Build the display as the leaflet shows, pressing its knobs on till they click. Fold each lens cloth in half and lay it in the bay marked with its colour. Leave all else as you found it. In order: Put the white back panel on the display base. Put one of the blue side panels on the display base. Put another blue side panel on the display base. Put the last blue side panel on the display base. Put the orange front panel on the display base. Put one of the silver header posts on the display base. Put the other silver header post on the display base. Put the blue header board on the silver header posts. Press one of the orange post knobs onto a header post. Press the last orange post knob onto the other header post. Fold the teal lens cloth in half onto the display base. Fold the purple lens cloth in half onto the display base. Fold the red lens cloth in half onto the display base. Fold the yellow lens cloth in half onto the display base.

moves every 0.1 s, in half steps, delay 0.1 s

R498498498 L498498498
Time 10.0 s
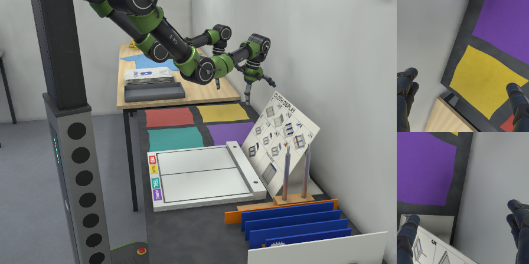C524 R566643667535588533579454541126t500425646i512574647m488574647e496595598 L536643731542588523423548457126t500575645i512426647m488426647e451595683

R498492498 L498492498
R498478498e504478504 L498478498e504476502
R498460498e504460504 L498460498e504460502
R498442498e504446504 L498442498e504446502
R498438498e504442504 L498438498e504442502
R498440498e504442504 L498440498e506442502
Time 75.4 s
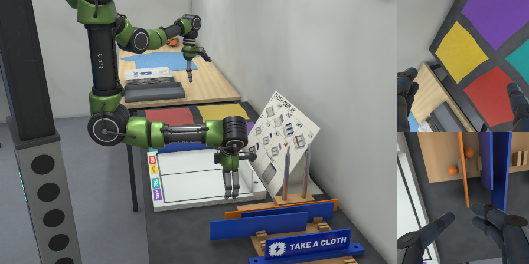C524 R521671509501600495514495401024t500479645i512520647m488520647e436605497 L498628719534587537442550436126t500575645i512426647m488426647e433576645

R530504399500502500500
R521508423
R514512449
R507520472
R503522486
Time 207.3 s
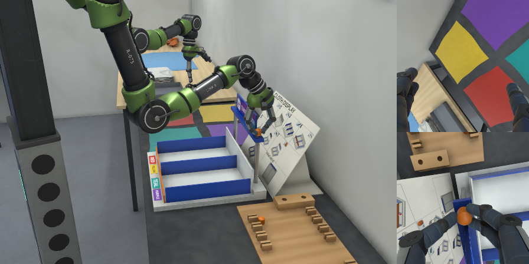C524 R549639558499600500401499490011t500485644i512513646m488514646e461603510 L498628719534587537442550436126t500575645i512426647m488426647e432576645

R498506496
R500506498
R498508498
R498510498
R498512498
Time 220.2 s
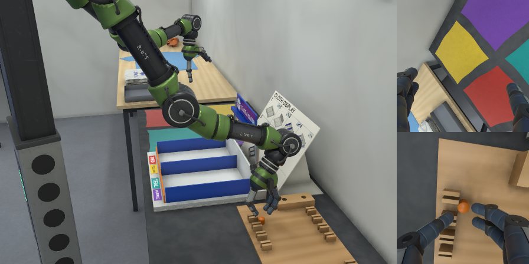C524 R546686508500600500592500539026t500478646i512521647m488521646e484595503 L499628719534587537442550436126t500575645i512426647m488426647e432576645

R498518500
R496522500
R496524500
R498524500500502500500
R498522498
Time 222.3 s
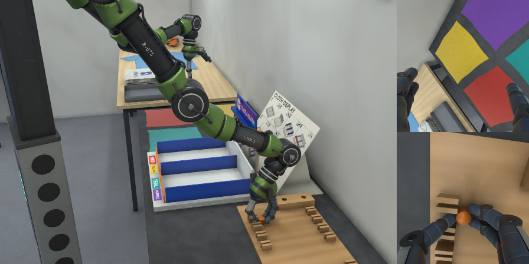C524 R546695508500600501593500537015t500483646i512515648m488514648e491592504 L499628719534587537442550436126t500575645i512426647m488426647e432576644

Rt500520492i500485494m500488494
Rt500518492
Rm500488495
Ri500485494m500487495
Rt500515494
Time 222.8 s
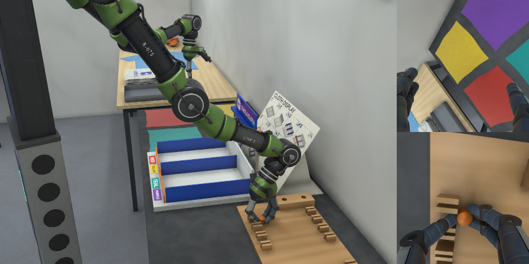C524 R546695508500600501593500537011t500486645i512514647m488513646e491592504 L499628719534587537442550436126t500575645i512426647m488426647e432576645

hold
hold
R498490498
R498484498
R498478498
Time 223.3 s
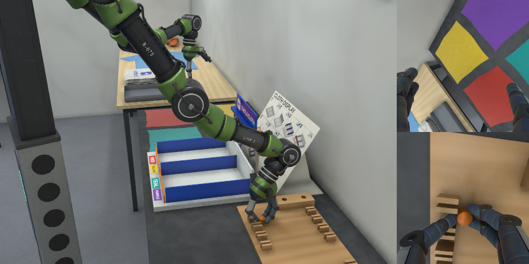C524 R546694508500600501593500537011t500486645i512514647m488513646e490592504 L499628719534587537442550436126t500575645i512426647m488426647e432576644

R496478498
R496478500
R498478500
R498478500
R498478498
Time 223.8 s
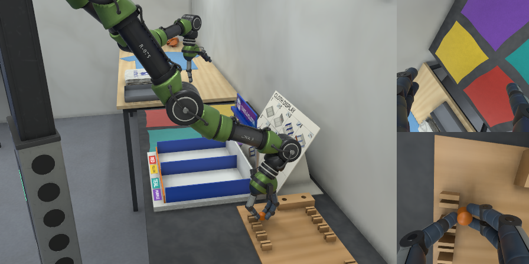C524 R546690508500600501593500537011t500486645i512514647m488513646e487594503 L498628719534587537442550436126t500575645i512426647m488426647e432576644

R498484498
hold
hold
hold
R498496500500494500500
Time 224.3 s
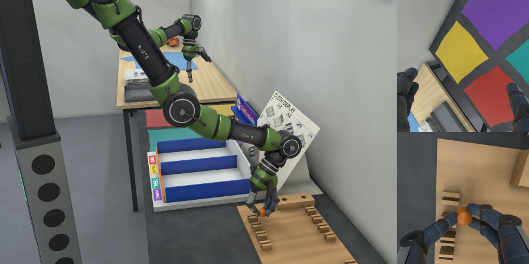C524 R546688508500600501593500537011t500486645i512514647m488513646e485595503 L499628719534587537442550436126t500575645i512426647m488426647e432576645

R498492502500486500500
R496486502500476500500
R496480502500468500500
R494476504500460498500
R496474504500456498500
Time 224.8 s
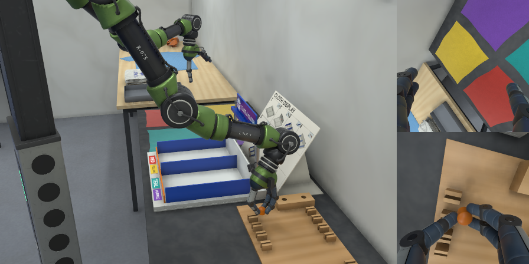C524 R546685508499600501587500550011t500486645i512514647m488513646e483596504 L499628719534587537442550436126t500575645i512426647m488426647e432576645

R494474504500452500500
R494472506500450500500
R492472506500450500500
R492470508498450500500
R490468510498452500500
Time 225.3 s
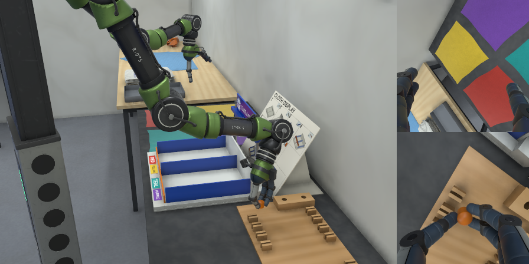C524 R545680510500600501564500577011t500486645i512514647m488513646e476599505 L499628719534587537442550436126t500575645i512426647m488426647e432576645

R489466515500452500500
R485464519500450500500
R483462521500450500500
R481462523500450500500
R483460523500450500500
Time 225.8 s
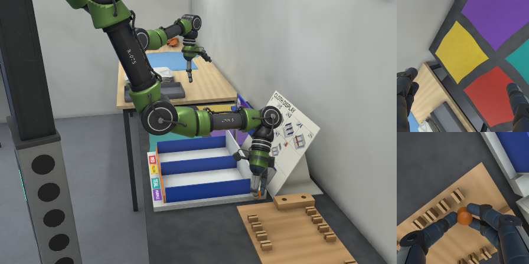C524 R543673513499600500533500594011t500486645i512514647m488513646e468602505 L498628719534587537442550436126t500575645i512426647m488426647e432576645

R481460525500450500500
R481458529500452500500
R479456535500452500500t500514494i500484493m500486494
R478454541500452500500
R474452555500450500500
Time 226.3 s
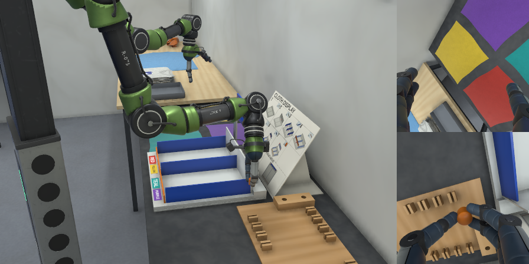C524 R539664520499600500498500600011t500486645i512514647m488513646e460604504 L498628719534587537442550436126t500575645i512426647m488426647e432576645

R471448569500450500500
R468444587502450500500
R466440598502450500500
R464440606502452500500
R465440610500452500500t500517493i500483492m500485493
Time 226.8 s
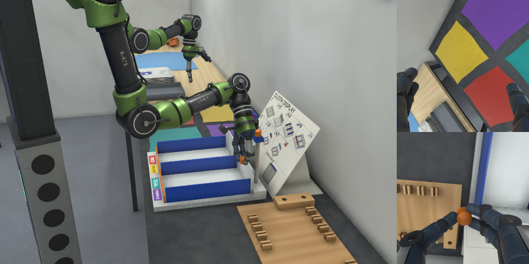C524 R533653536500600500463500593011t500485645i512514647m488513646e455604505 L498628719534587537442550436126t500575645i512426647m488426647e432576645

R465440612500452500500t500519492i500481492m500483493
R465442612500452500500t500521490i500480490m500482491
R467446614502454500500m500482492
R469452617502454502500t500519492i500482492m500484493
R473458621502456502500t500518493i500483493m500485494
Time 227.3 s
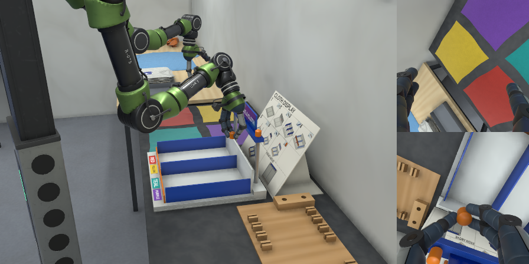C524 R526641560500600499434501575010t500485645i512513646m488513646e456604511 L498628719534587537442550436126t500575645i512426647m488426647e433576645

R475466623502458502500t500514494i500486494m500488495
R477472625502462500500t500515494
R479478625502464500500
R481482627502466500500
R483484627502466500500t500517493i500484493m500486494
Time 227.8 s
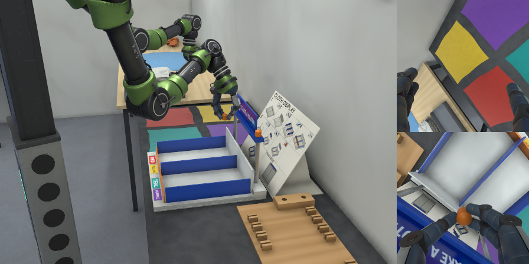C524 R522635587500600499415500553011t500485645i512513646m488513646e460600524 L498628719534587537442550436126t500575645i512426647m488426647e432576645

R484484629502466500500t500520491i500482492m500484493
R486484629502466500500t500522490i500481491m500482492
R487484627502466500500
R493486624502466500500
R517490617502470500500
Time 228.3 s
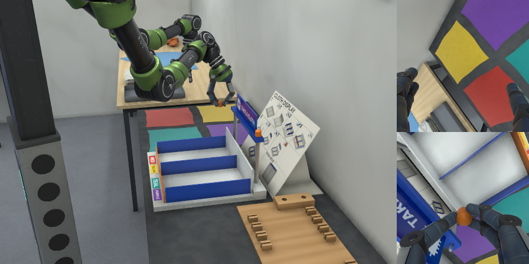C524 R519632614500600499405500530010t500485645i512513646m488513646e464592541 L498628719534587537442550436126t500575645i512426647m488426647e432576644

R543496604502472500500
R569504577502478500500
R584508548502486500500
R581512519502492500500
R564512497
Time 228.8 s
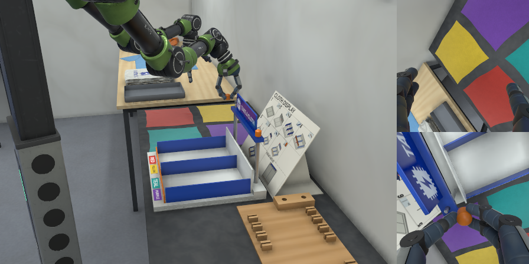C524 R530633633499600499401500514010t500486645i512513646m488513646e472578557 L498628719534587537442550436126t500575645i512426647m488426647e432577644

R539510486
Rt500519491i500482492m500484493
Rt500514494i500486494m500488495
hold
hold
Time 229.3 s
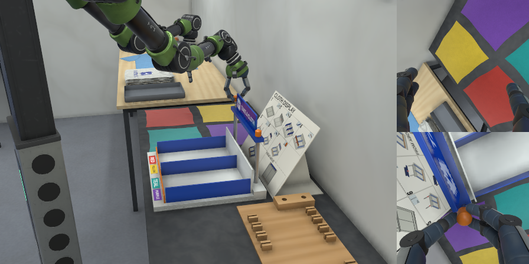C524 R536634632499600499401500513010t500485645i512513646m488513646e476574559 L498628719534587537442550436126t500575645i512426647m488426647e432577644

Rt500515494
hold
hold
R500496494
hold
hold
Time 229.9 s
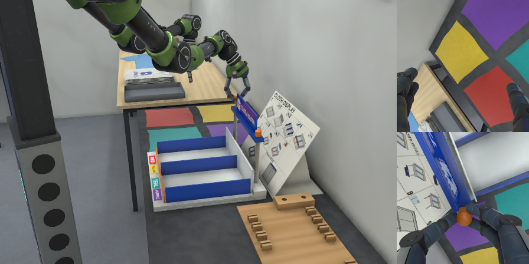C524 R537635632500600499401500513010t500485645i512513646m488513646e476574559 L498628719534587537442550436126t500575645i512426647m488426647e432577644

hold
R498502496
R498508496
R498510496
R498510496
R498508496
